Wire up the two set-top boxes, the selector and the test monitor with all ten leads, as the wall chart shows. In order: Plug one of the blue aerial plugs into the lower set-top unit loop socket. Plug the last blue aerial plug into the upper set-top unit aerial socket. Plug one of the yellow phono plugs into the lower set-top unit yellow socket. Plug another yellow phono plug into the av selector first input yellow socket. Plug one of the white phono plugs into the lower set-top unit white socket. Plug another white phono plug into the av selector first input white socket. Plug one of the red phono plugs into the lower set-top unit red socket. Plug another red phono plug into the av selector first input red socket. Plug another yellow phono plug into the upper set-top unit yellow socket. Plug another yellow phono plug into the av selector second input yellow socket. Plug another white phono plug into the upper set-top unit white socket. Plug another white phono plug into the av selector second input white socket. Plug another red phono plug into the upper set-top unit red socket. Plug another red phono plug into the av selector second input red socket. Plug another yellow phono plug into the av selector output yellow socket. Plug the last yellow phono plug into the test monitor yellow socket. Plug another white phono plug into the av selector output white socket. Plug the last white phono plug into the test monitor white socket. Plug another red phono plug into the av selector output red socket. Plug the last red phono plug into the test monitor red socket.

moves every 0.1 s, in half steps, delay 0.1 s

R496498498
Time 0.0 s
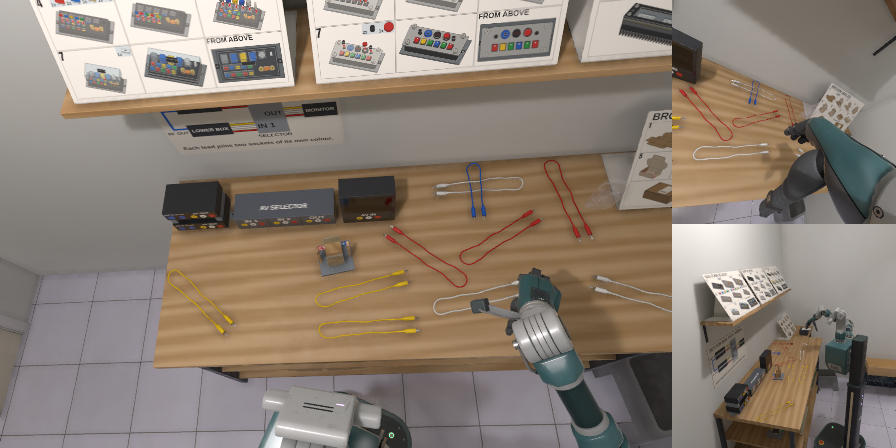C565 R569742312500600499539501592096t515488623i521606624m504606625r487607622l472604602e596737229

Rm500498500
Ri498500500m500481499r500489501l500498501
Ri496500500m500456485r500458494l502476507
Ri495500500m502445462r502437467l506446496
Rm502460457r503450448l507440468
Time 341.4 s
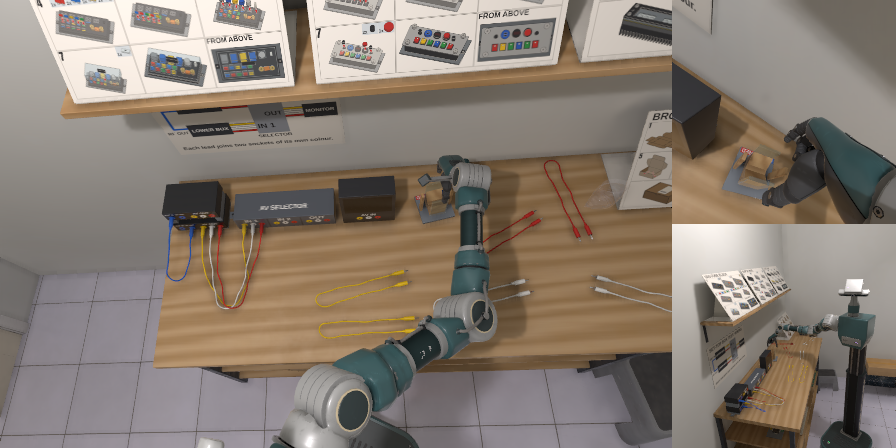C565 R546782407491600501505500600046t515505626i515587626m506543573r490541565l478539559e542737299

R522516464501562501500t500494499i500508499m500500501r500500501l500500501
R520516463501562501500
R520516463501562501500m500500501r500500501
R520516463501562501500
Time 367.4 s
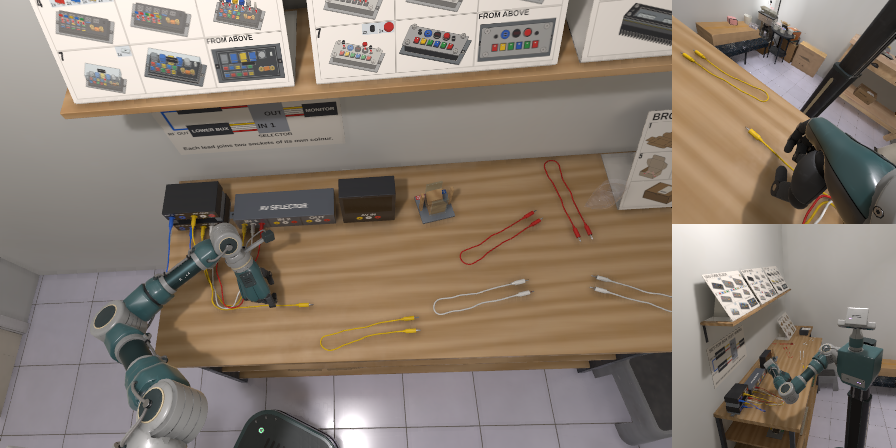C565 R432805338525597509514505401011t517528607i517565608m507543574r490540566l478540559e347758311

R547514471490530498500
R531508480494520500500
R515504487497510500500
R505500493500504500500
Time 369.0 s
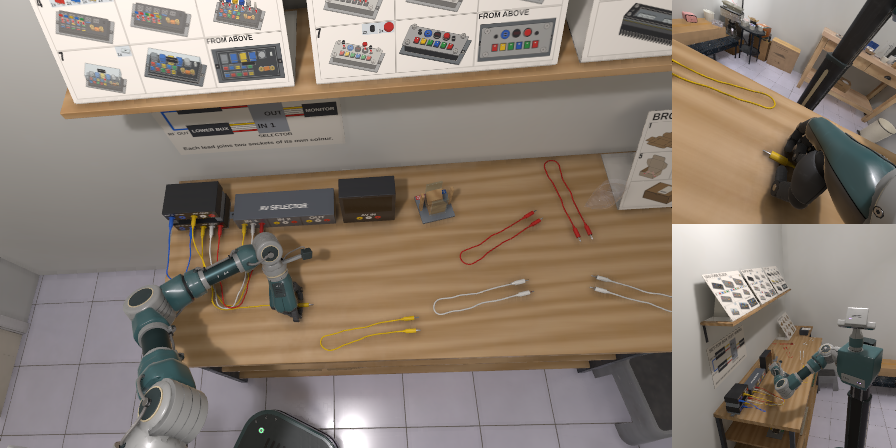C565 R445819332526596500500500400011t517528607i517565608m507543574r490540566l478540559e359765317

hold
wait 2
R499502496
R499504496
R499508496
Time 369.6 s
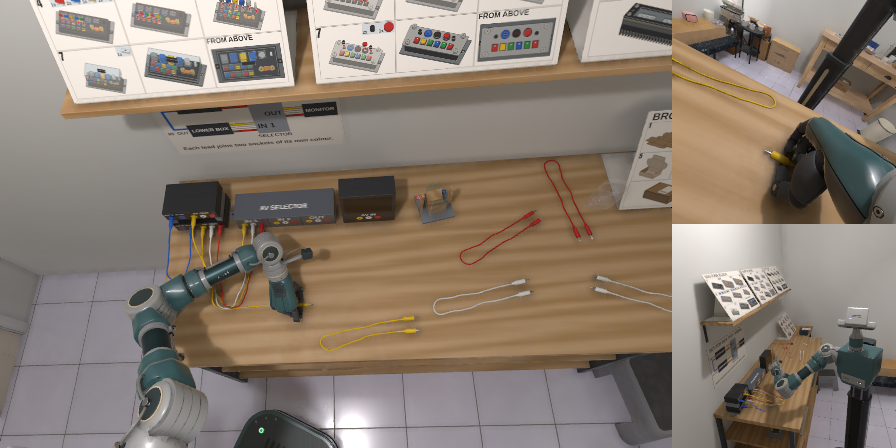C565 R445820332526597500500500400011t517528607i517565608m507543574r490540566l478540559e359765317

R500510497500500503500
R502510496
R500498497500500500500
hold
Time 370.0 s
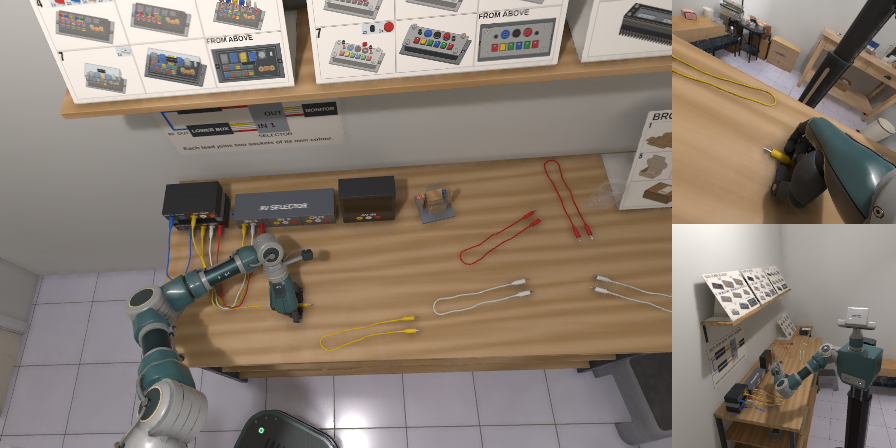C565 R445821332525597500500500400011t517528606i518565607m507543574r490540566l478540559e359765317

hold
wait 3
R502500496t500504500i500496500
R502502496t500505500
Ri500495500
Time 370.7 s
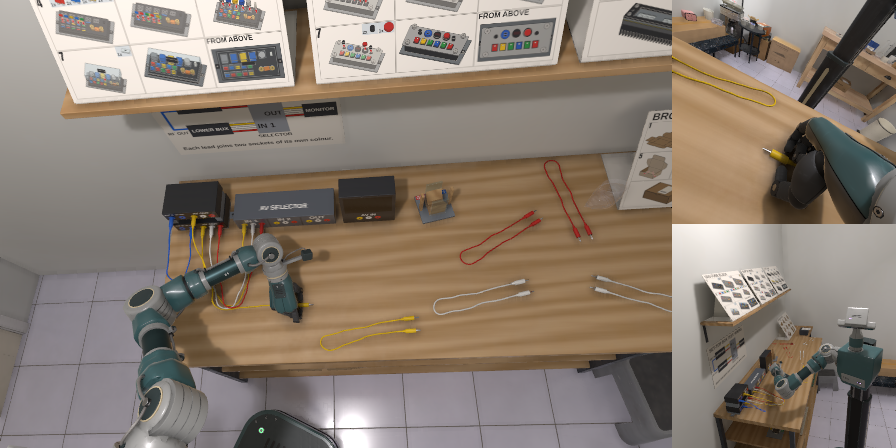C565 R445820332526597500500500400009t517530607i518563608m507543574r490540566l478540559e359765317

Rt500503500i500495500
Ri501495500
Rt500502500i501495500
Rt500503500i500499500
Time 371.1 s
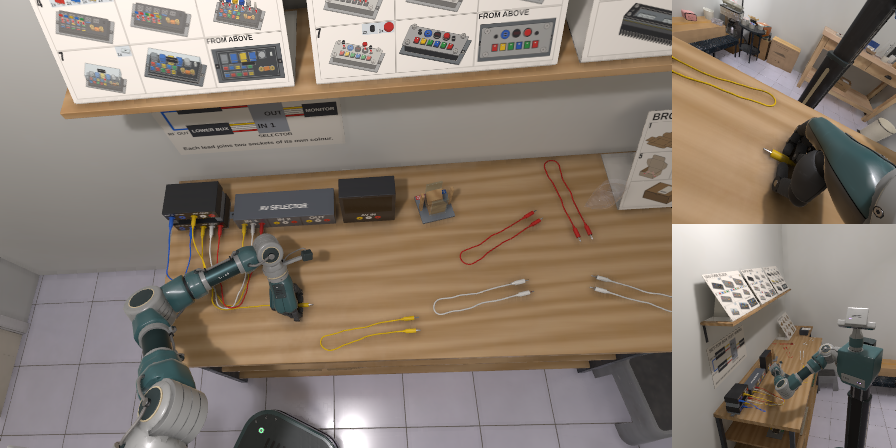C565 R445821332526597500500500400002t517533606i518558608m507543574r490540566l478540559e359765317

Rt501506497i501494496m500500499r500500499
R501500499t502514492i503487491m500500497r500500497l501500498
R501490499t502516490i504484489
R501476499500498500500t501511494i502488493m500500497r500500497l501501497
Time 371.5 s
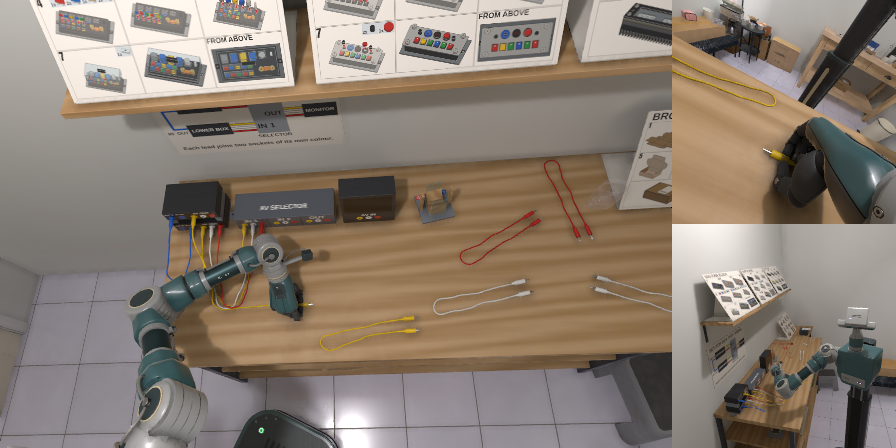C565 R445821332526597500500500400000t518536605i519556607m507543572r490540564l479540558e359765317

R497456503504490502500t501507497i502491496m500500497r500500497
R492442512507478502500t500504498i500494498m500500497l500500498
R486444523510462502500m500500497r500500497l500500498
R481458533514450504500m500500497l500500498
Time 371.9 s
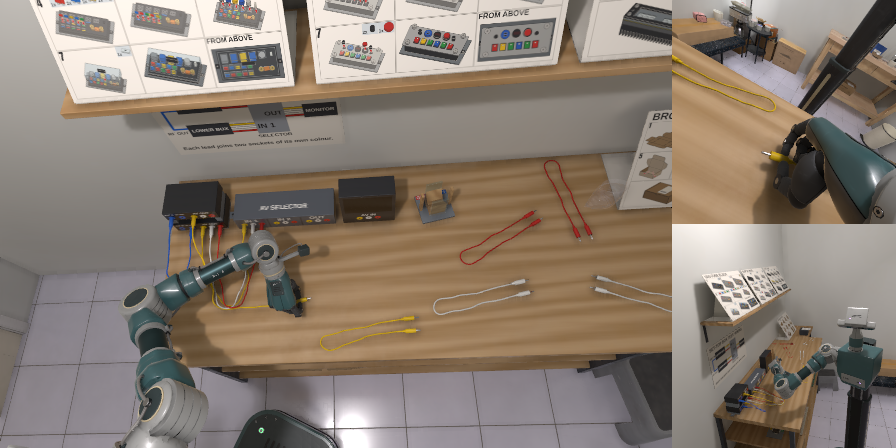C565 R444811335525597506511503401000t517535606i519556608m507543568r490540561l479540555e354762316

R478468538517444507500t501505498m500500497r500501497l500501498
R478474538517442507500m500500497l500501498
R479482540515442508500r500501498l500501498
R479488540514442509500i501495497m500501498l500501498
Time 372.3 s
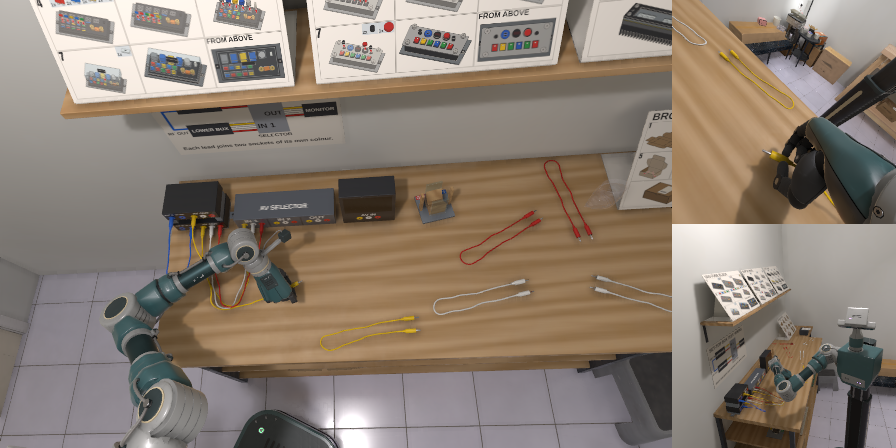C565 R439805344514596524549514414000t518534606i519556608m507544564r490541558l478541552e347760310

R479494540514442512500
R479500540512440513500m500501499r499501499
R479504540511440515500
R479508540508442515500t501507497i501493497r500502499
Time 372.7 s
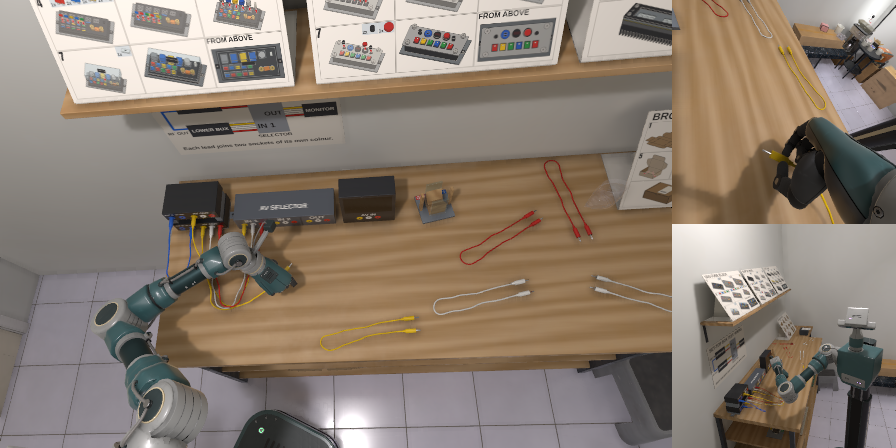C565 R433804353492594534579526444001t518534606i519556608m507545563r490542556l478542551e345759308

R481512539508442515500t501508496i501492496
R481514539506442516500t502509495i502491495r500501500
R483514534505448514500t501511494i502490494
R486512529502458511500t501512494i502489494
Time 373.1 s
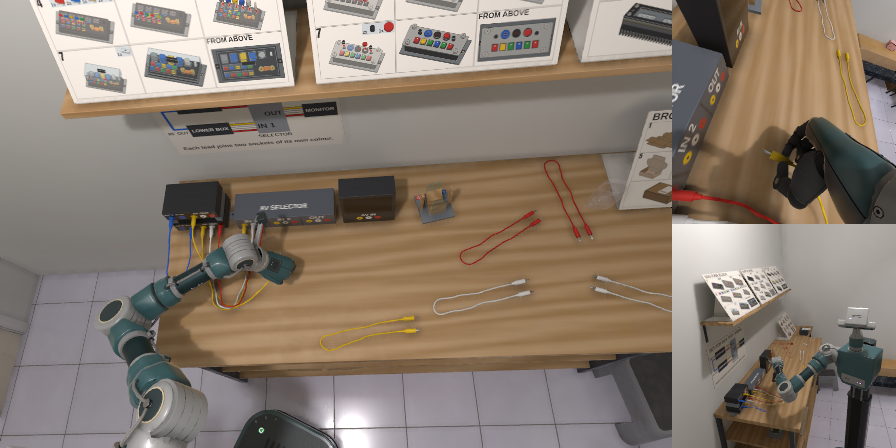C565 R428807362469590529591537482000t518535606i519555608m507545563r490543556l478542551e349760311

R489510521502470509500
R492506512501478507500t502508497i501493496
Rt502504498i498496498
hold
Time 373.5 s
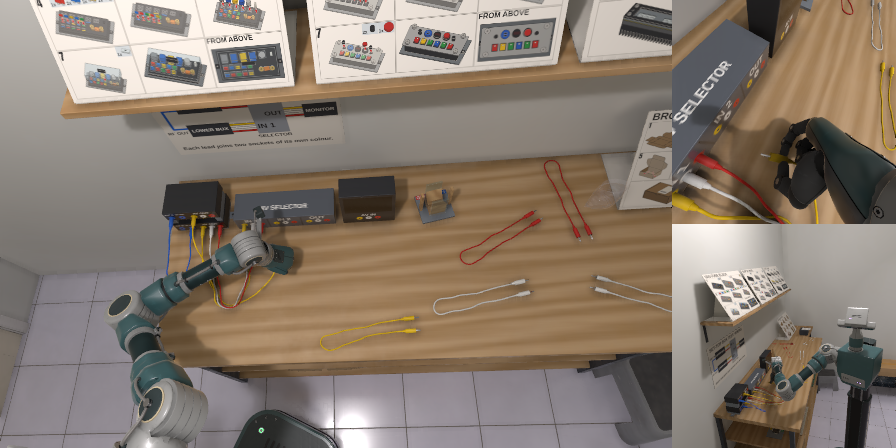C565 R426809367458588522590543501000t517535606i521555608m507545563r490543556l478542551e351761314

hold
Ri500495497
R501500499
R501506510
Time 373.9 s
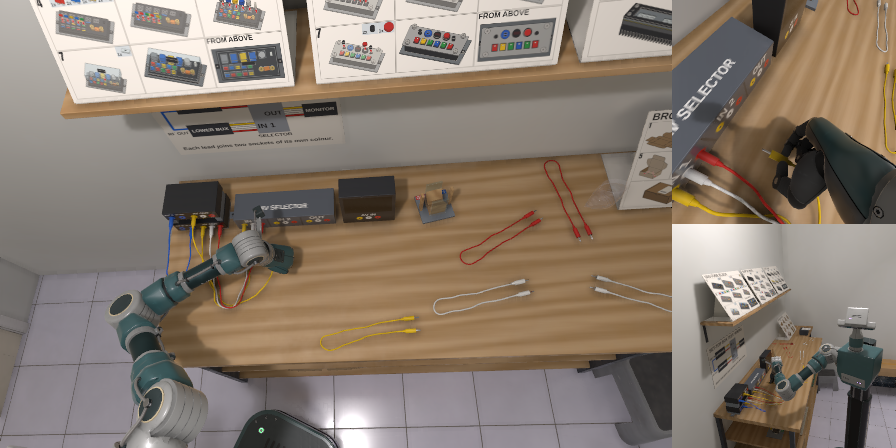C565 R425809367458588522590543501001t518534606i519556608m507545563r490543556l478542551e351761314

R499512525
R499518541499498499500
R499520550
R499518550t500504498i501496498
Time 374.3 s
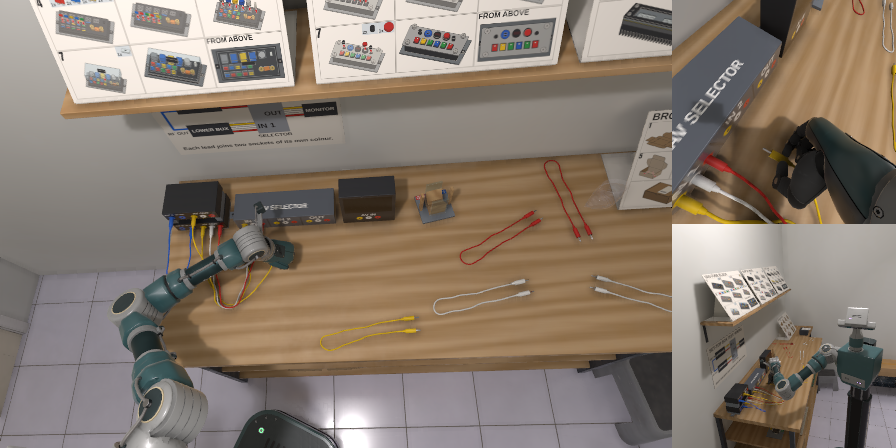C565 R425812373458588521590543501001t519534606i519556608m507545563r490543556l478542551e354761316

R499512544501500499500
R500506533
R500500521
R501498510
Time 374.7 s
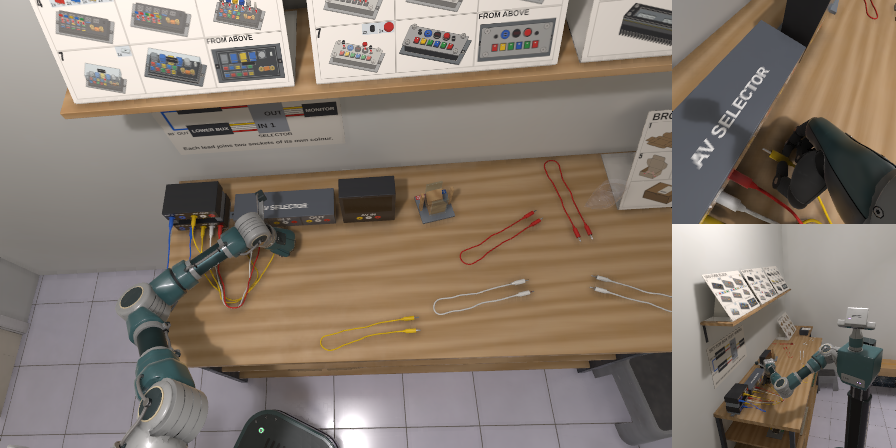C565 R425815382459589521591542502001t518534606i519556608m507545563r490543556l478542551e357761319

hold
hold
R501500501497502500500
R501500507
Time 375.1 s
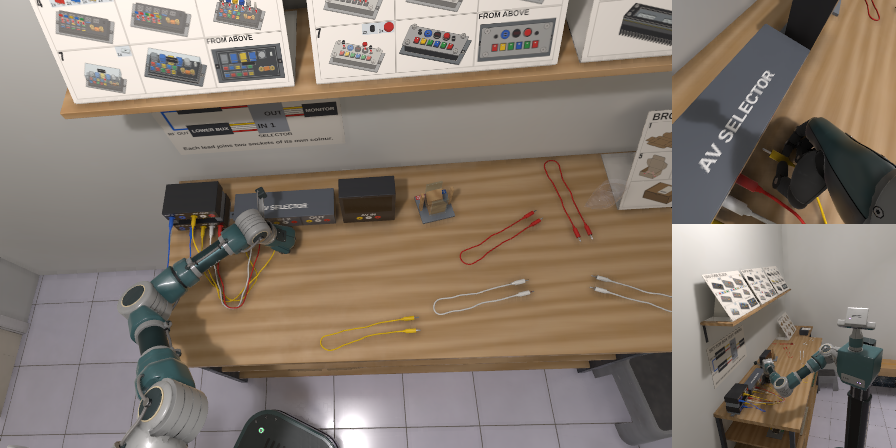C565 R425815384459589521591542501001t518534606i519556608m507545563r490543556l478542551e358761319

R501500510497500500500
R501498510
R501498507
R500498506
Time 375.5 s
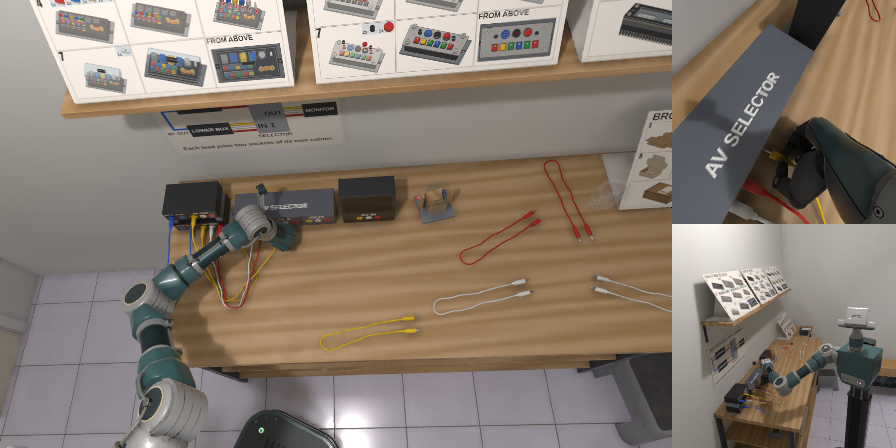C565 R425815386459589520591542500001t518534606i519556608m507545563r490543556l478542551e360761320

R500498506
R501498507
Ri501495497
Rt501505497i501494496
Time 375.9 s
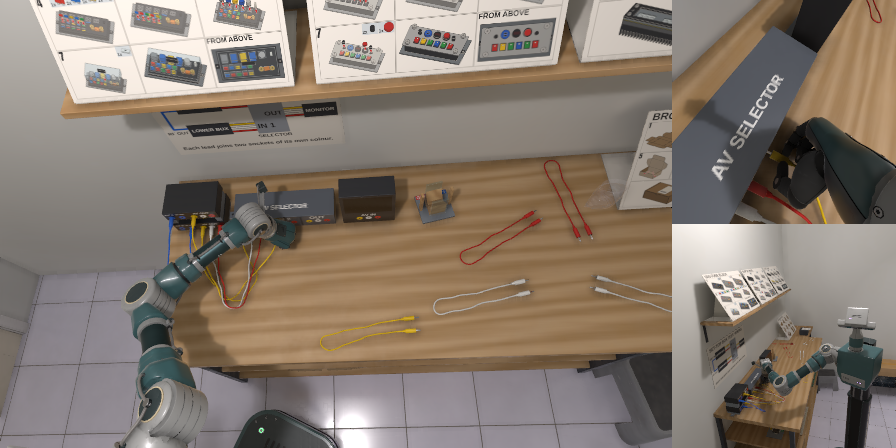C565 R425815387459589520591542500001t517535606i519556608m507545563r490543556l478542551e360760321

Rt501506497i501493496
Rt502508496i502492495
Rt502511495i502489494
R498498507t503517491i503483489m500500501l500499501
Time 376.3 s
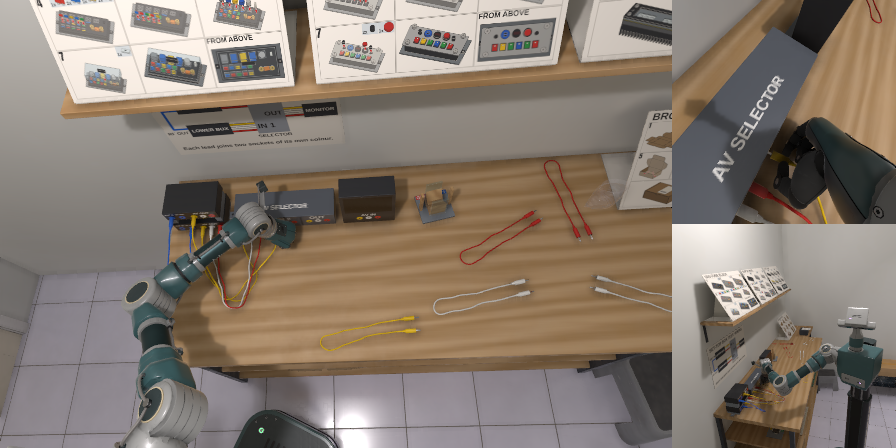C565 R425815387459589520591542500000t517535605i520556607m507545563r490543556l478542551e360760321

R494496514t504520488i503481486
R493496517t504521488i503480486
R496498517m500500499l501500500
R499498517
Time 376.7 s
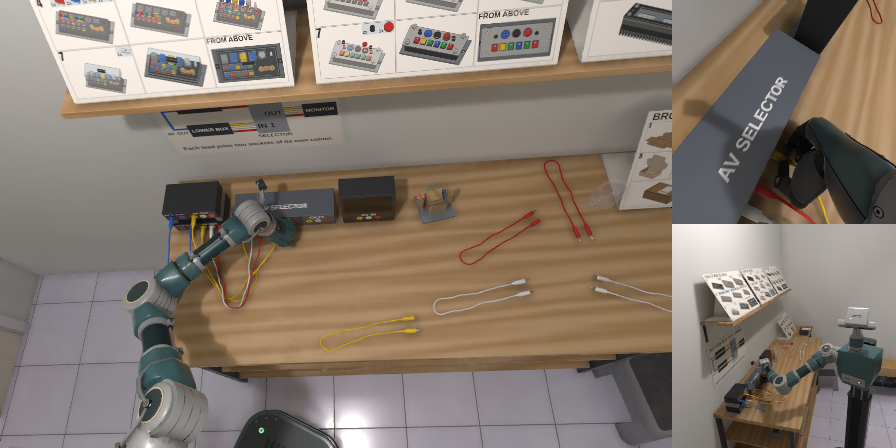C565 R425815389459589519591542500000t516536605i519556608m507545564r490543556l478541552e361760322

R498500518
R498500513
hold
hold
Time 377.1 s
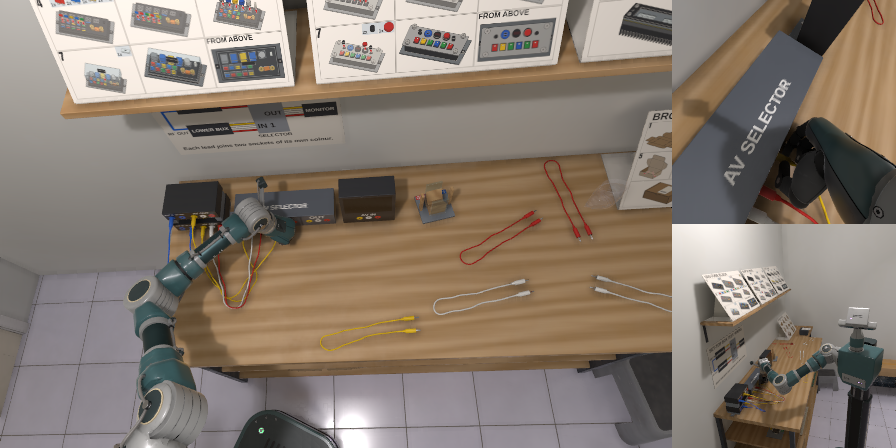C565 R425815390459589520591542500000t516536605i519556608m507545563r490543556l478541551e362760322

R500500500500500500500t502511495i502489494
R502500490t501500500i500499500
R501500489t500499500i500501500
Rt500499500i500502500
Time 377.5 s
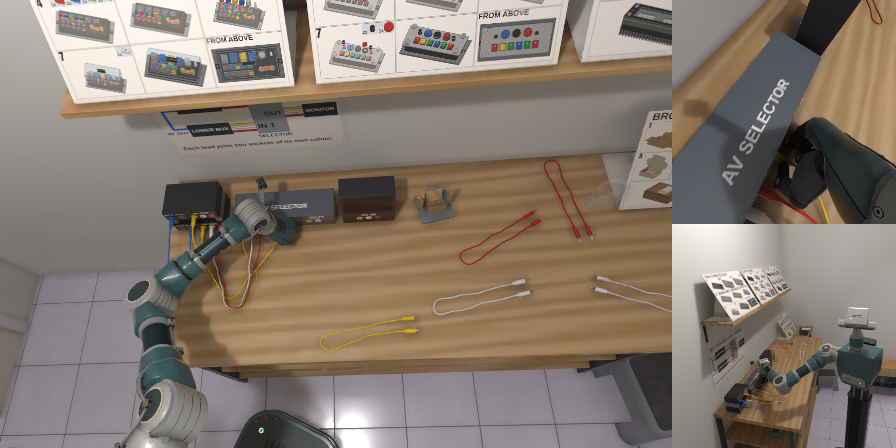C565 R425815390459589520591542499001t517534606i519557608m507545563r490543556l478541551e361760322

Rt499499499
Rt499497500i500502500
Rt499492501i498508499m500499504r500498503l500499502
R502498496t501492502m500498507r500499503l500498505
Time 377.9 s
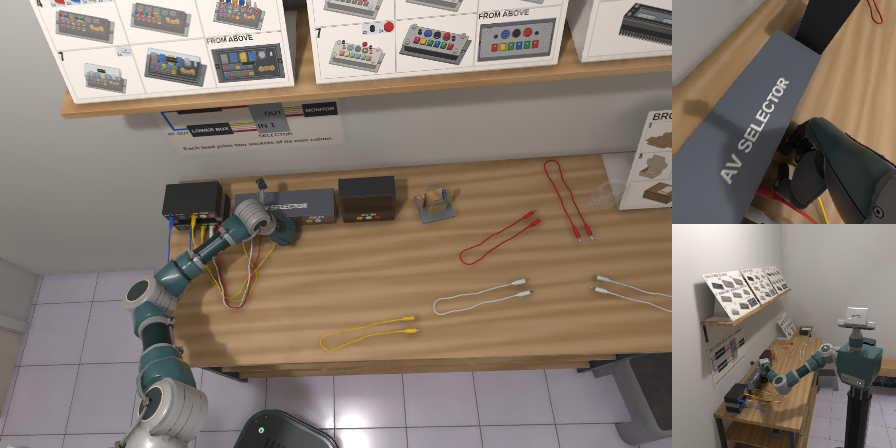C565 R425815389459589520591542500007t516530606i518561608m507544563r490543557l478541552e361760322

R504492496t501497500i499505500m500498507r500498506
R509484492t501502499m500500506r500499504
R512472484t501503499m500501505r500500504l501500502
R513464472503500500500r500500502
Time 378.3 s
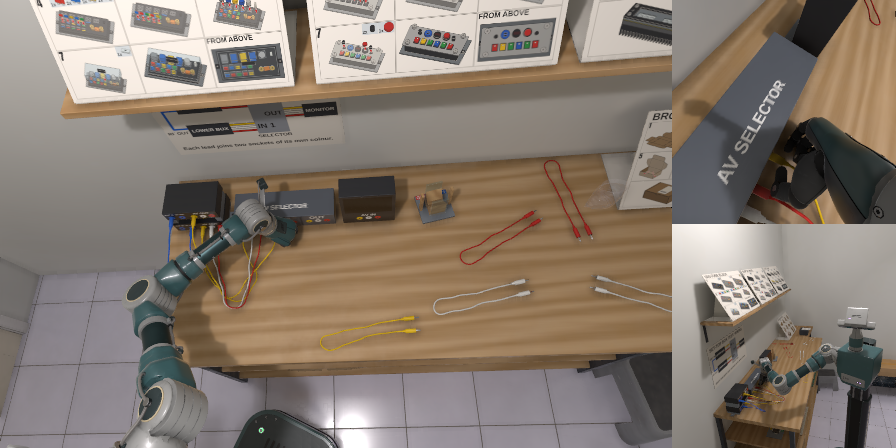C565 R426812388459589520591542499011t517528606i517566608m507543572r490541563l478539557e361759322

R512460454506502500500r500500502l501500502
R510458440508502500500r500500502l500500502
R507464442508502500500r500500502
R505476455r500499501l500500501
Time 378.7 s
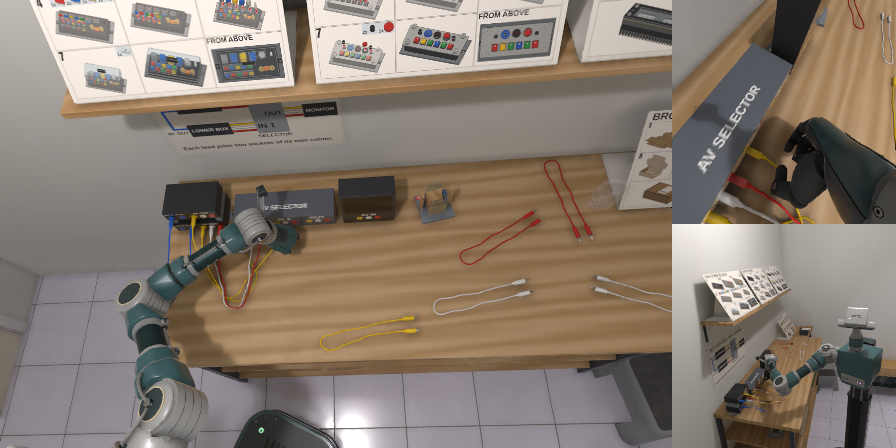C565 R428804377459588525591542500010t518529606i517566608m507544574r490541565l478539559e355758319

R504488475503500500500r500499501
hold
R500498497500500500500
hold
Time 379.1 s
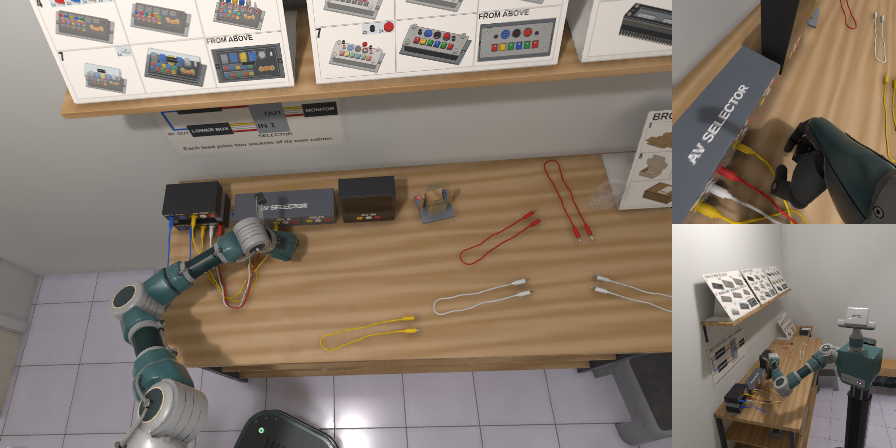C565 R428803374459588526591542501010t518529606i517566608m507544574r490540566l478539559e354758318

R503498497500502500500t500497500i500502500
R516500491500512497500t499491501i499508500
R532500482499526493500t498487502i498513501
R550500472496540487500t497485509i498516509
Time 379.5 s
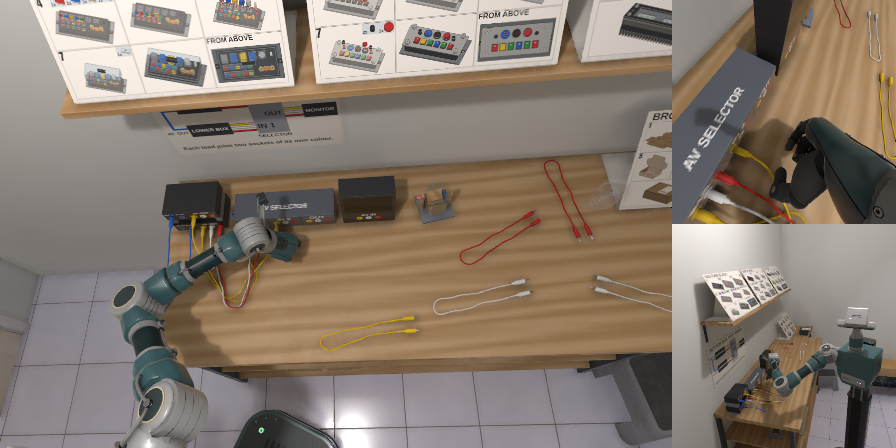C565 R432803373464589529591540492023t517521607i516573608m507544574r490540566l479539559e354758318

R561498464497552484500t498485514i499517517
R570498461494558481500t500484514i500513514
R570500461492558483500t501488509
R570500464490558482500t502495503i500503501
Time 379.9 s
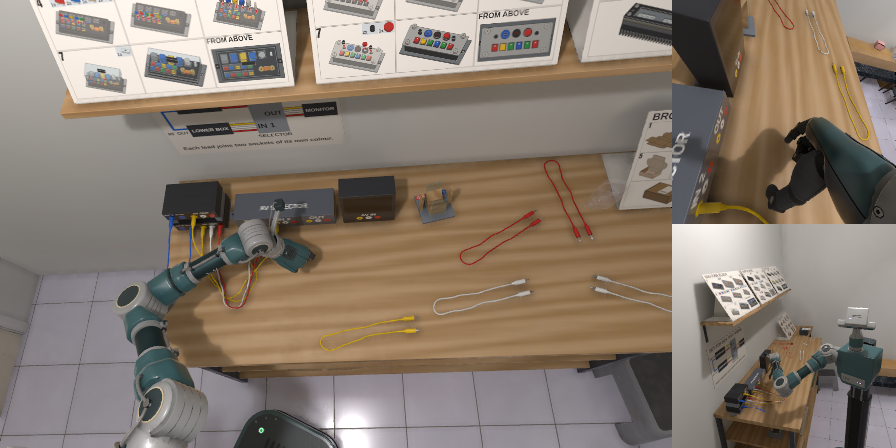C565 R446803366488593535585528455052t515501623i515592625m507544574r490540566l479539559e357760319

R570500464488558484500t501498501e543514521
R570500461487560485500t500499500e552514526
R570500461486560488500t499499500
R571498463485558489500
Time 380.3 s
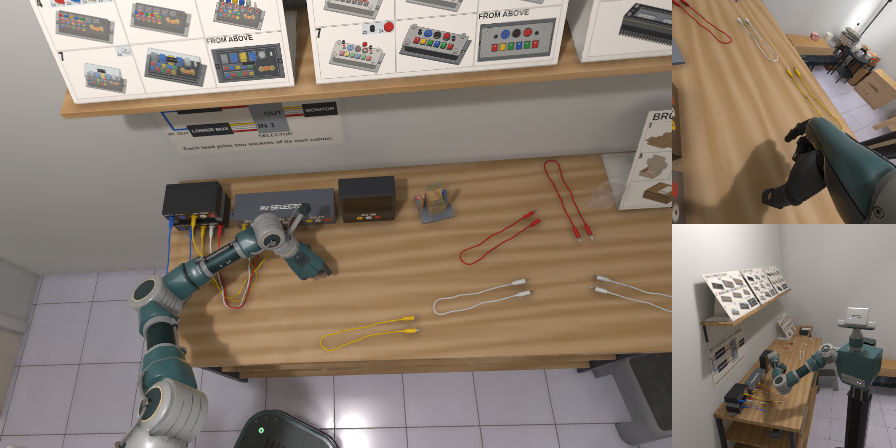C565 R461803358512596527560515421054t516499624i515594625m507544574r490540566l479539559e367762324

R570498464484556491500t499500500
R563498468485550492500
R553500472488542495500
R538500479492532497500
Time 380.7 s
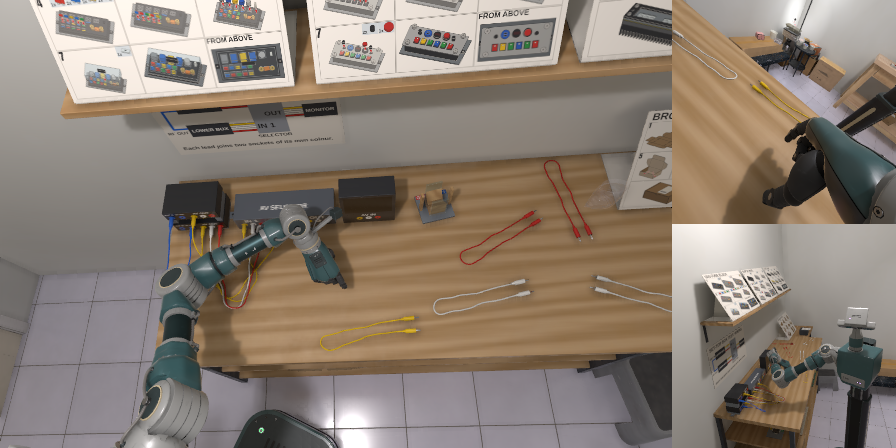C565 R475803351524597510528503404054t515499624i515594625m507544574r490540566l479539559e382761331

R525498486493522498500
R513498491
hold
R500500497500500500500
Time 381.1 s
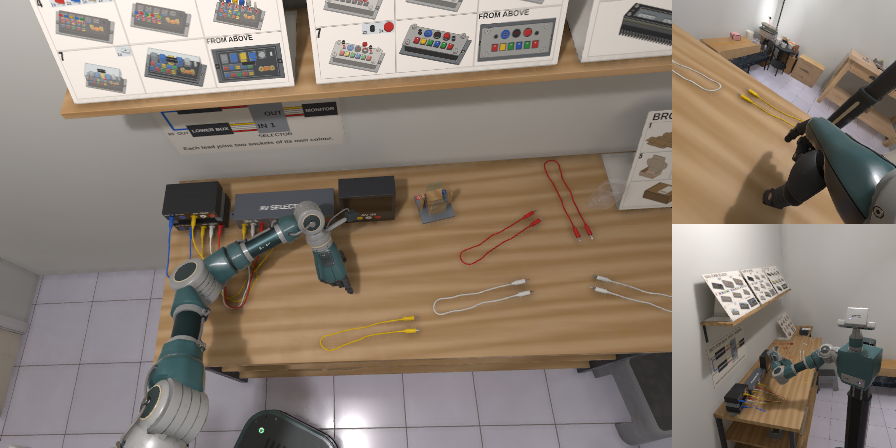C565 R479803349525597504518500402054t515499624i515594625m507544574r490540566l479539559e387761332

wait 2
R500498497
B496498500
B488495500
B479491500
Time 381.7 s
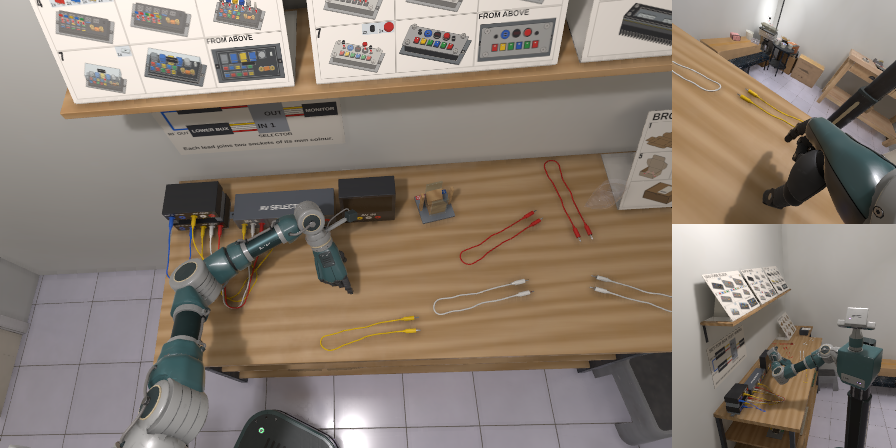C565 R479803349526597504518499402054t515499624i515594625m507544574r490540566l479539559e389761332

B470487500
B462484500
B455481500
B449479500
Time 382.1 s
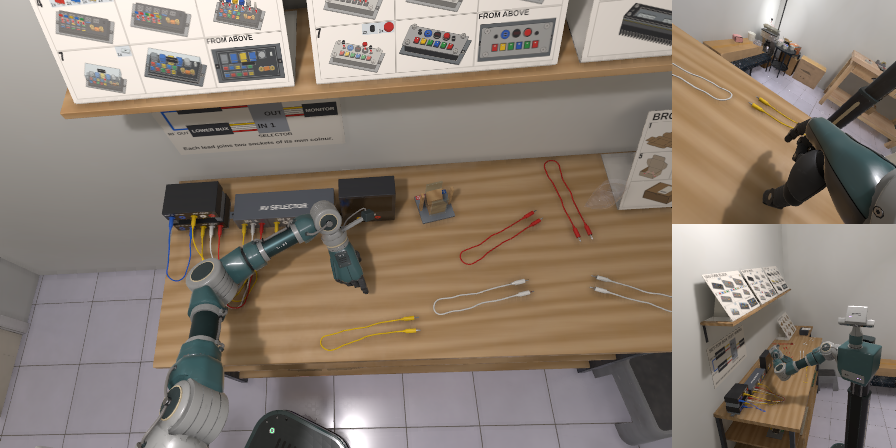C565 R494803349525597504518499402054t515499624i515594625m507544574r490540566l479539559e406761332

B444476500
B440474500
B438473500
B436472500
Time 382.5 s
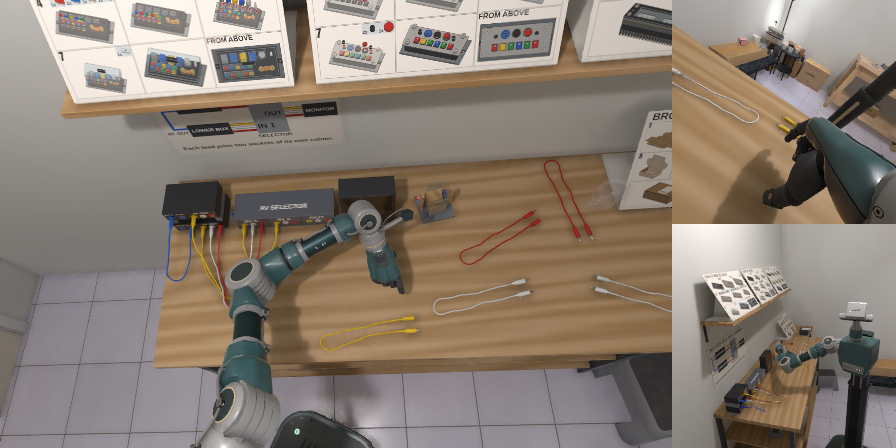C565 R520803348525597504518499402054t515499624i515594625m507544574r490540566l479539559e433761331

B434472501
B434472501
B436473500
B439474500
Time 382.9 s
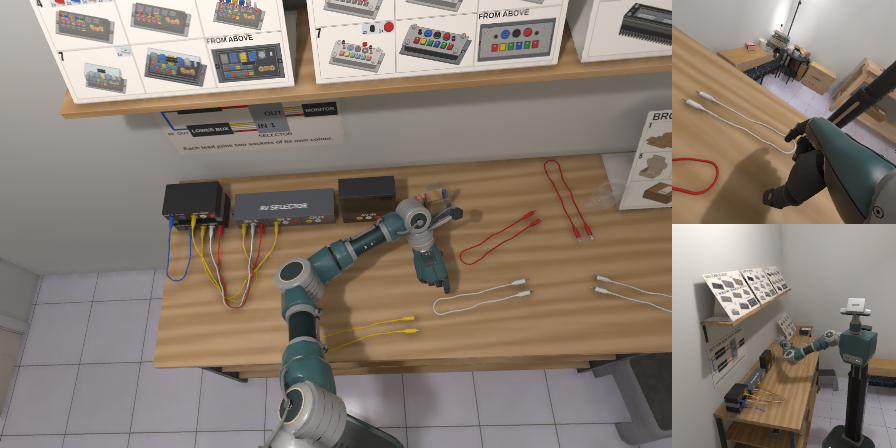C565 R550803348525597504518500402054t515499624i515594625m507544574r490540566l479539559e463761331

B443476500
B448478500
B454481500
B461483501
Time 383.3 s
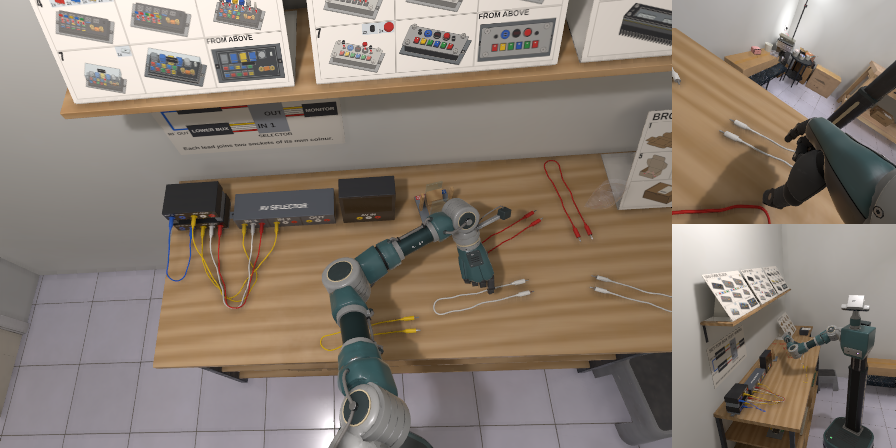C565 R576803347525597504518500402054t515499624i515594625m507544574r490540566l479539559e487761330

B469486501
B477490500
B485494500
B493497500
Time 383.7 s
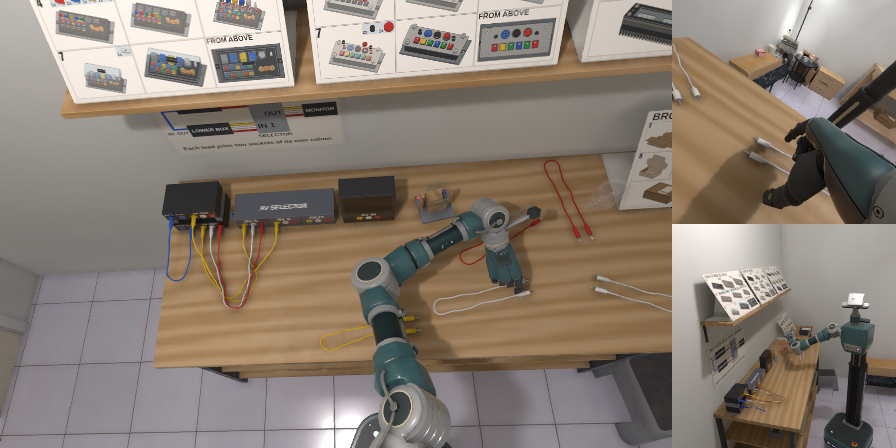C565 R590803347525597504518500402054t515499624i515594625m507544574r490540566l479539559e499761330

hold
hold
hold
hold
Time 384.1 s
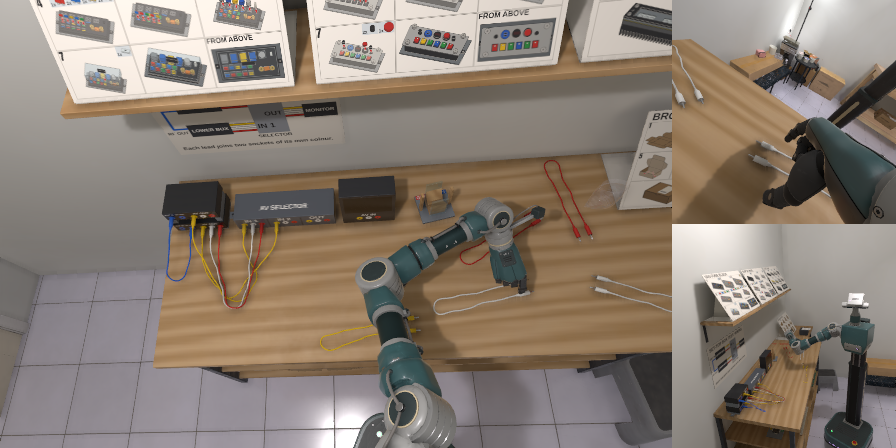C565 R590803347525597504519500402054t515499624i515594625m507544574r490540566l479539559e499761330

hold
R508510506510500502500
R513522515517498504500
R517532519520498504500
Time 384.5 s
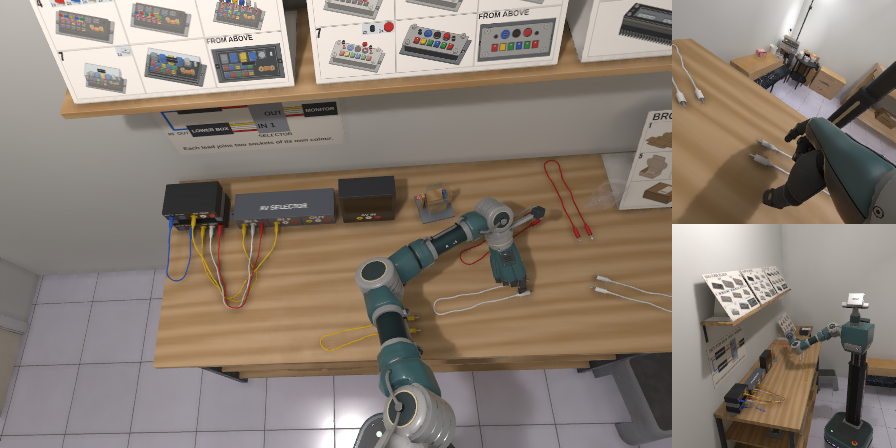C565 R591804348525597508519504402054t515499624i515594625m507544574r490540566l479539559e500760330

R517536519520498504500
R512534513515498502500
R505528503
R502516490
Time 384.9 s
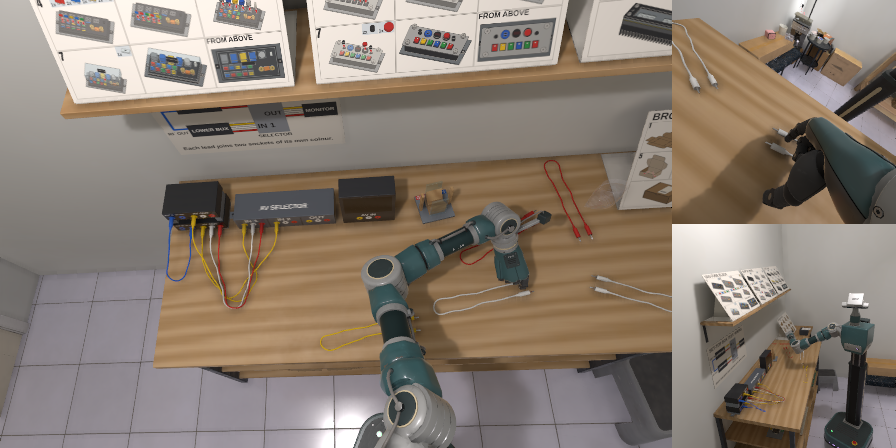C565 R594812353522595520520515403054t515499624i515594625m507544574r490540566l479539559e502761330

R502506482
R504500475
R507498469
R506498471
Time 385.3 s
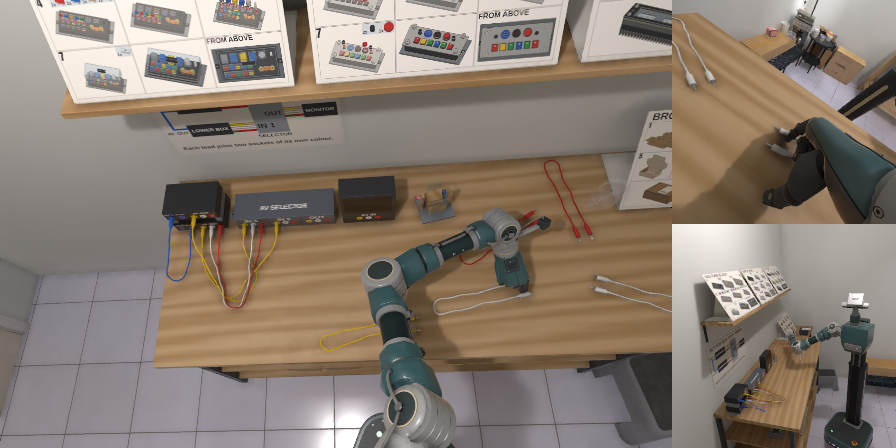C565 R595813349523595520520516403054t515499624i515594625m507544574r490540566l479539559e501762330

R506500476t500503500i500496500
R502502485499500501500t500506498i500490491
R502502493497500500500t500510491i500487484
R501504499494500500500t501513483i501489484
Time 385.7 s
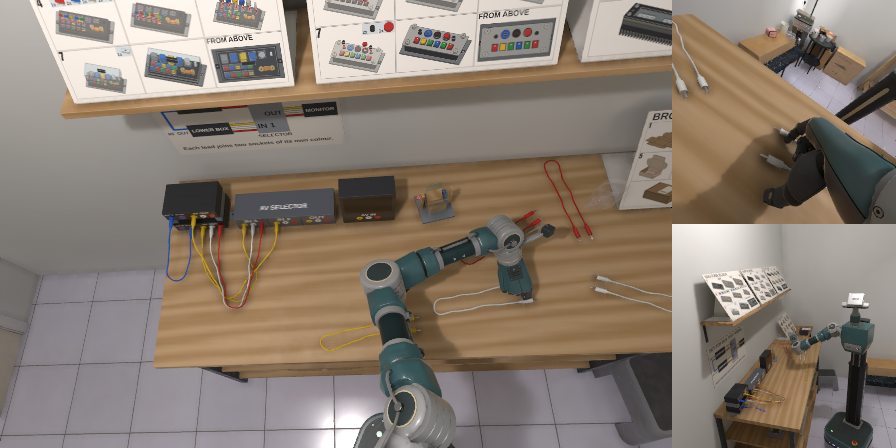C565 R596813345522596519520515403045t515504623i515584620m507544574r490540566l479539559e501763329

R500504500493500498500i502491491
R500504500492500497500t501510490i502490497
R500506500492500497500t500510497i501489500
R501506499492500500500t501510499i500495500
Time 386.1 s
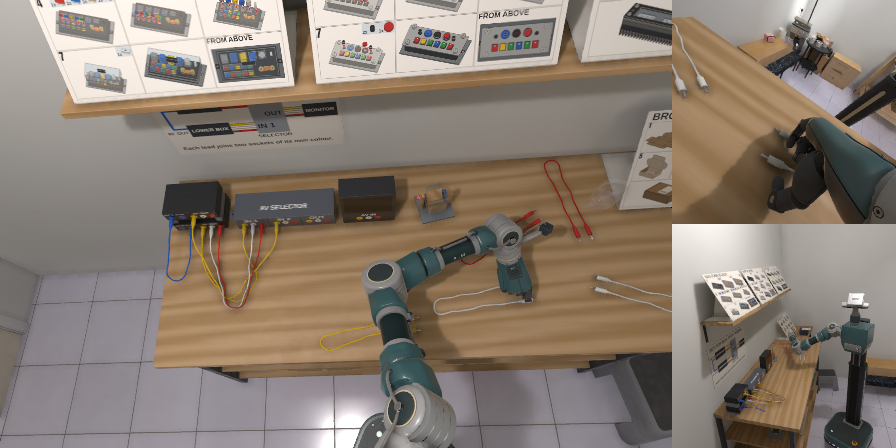C565 R596814345524596514520509403024t517518607i517571608m507544574r490540566l479539559e502764329

R500504500492500500500t500506500i499500500
R500504500493500498500t500502499i501495498m500500499r500500499l500500499
R499504499493500498500t499495500i500498500m499500500r499500500l501500500
R500504497493500498500t501500500r500500501
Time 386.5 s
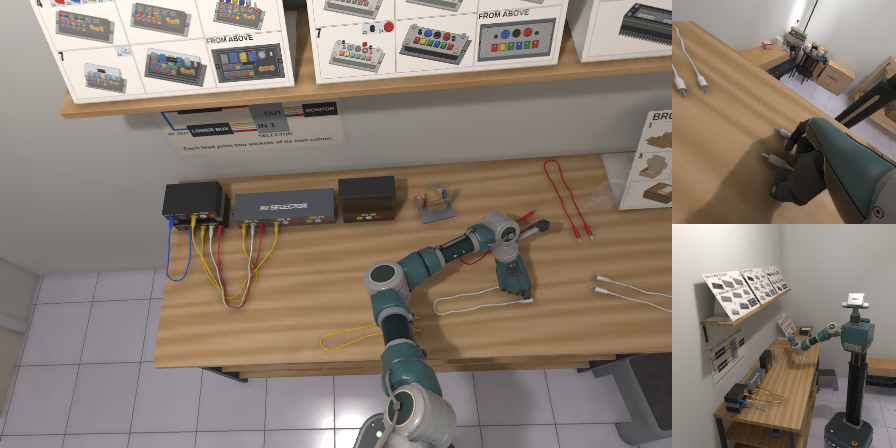C565 R596816345525597508520503402014t517526606i518565607m507544573r490540566l478539559e504765328

R501504499t500503499i500498499r500501500
R501504499497500500500t501512496i502490495m500500498r500500497l500500498
R500504497t500503500i500500501m500500501r500500499l500500501
R500504497i499503502r500500501l500500501
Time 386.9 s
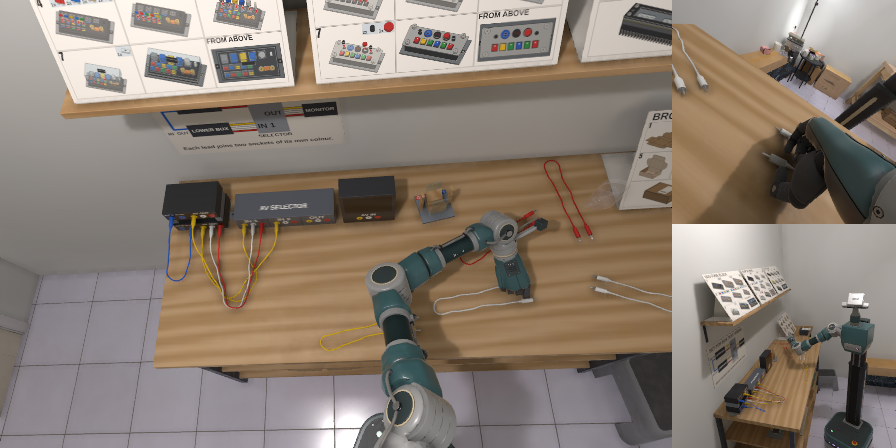C565 R596817346525597505520500402006t517531604i519560605m506543572r490540565l479539558e505765328

R500504497
R499506499t500498501r500500501
R499506499i500501500
R500506497
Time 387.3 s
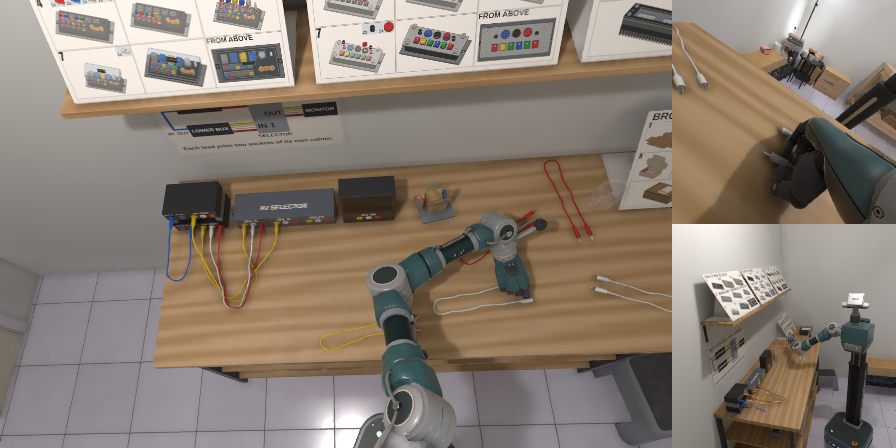C565 R596818346525597505520500402011t517529606i517565608m506543574r490540566l479539560e505766328

hold
R500502497
hold
hold
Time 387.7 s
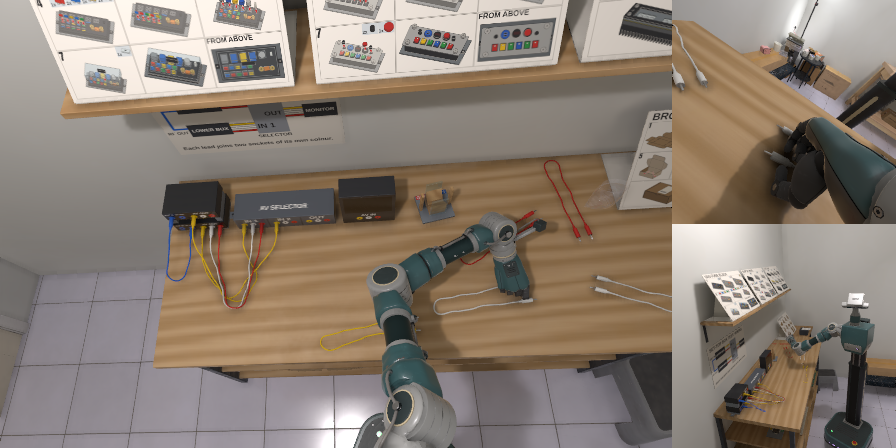C565 R596819345525597505520500402011t517528607i518566608m506543575r490540566l479539560e505766328

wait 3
R497498497
hold
R497498497
hold
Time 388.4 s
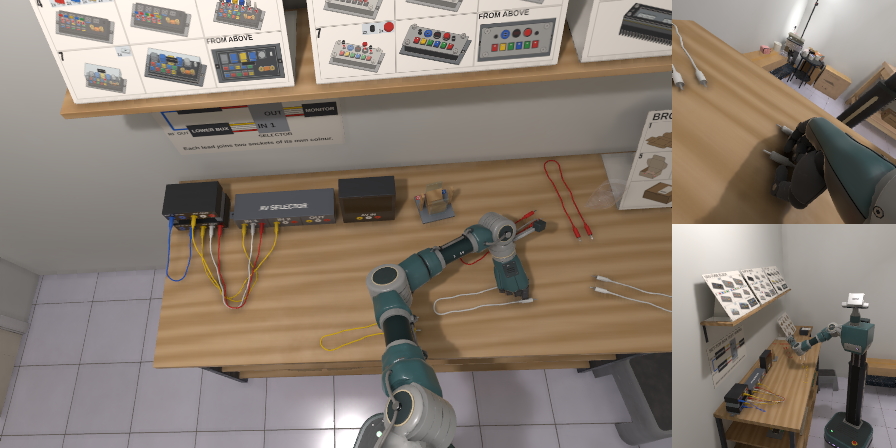C565 R596819345525597505520500402011t517528607i518566608m506543575r490540566l479539560e505766328

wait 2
R500502497
R500506497
R500508497501500499500
R500508497
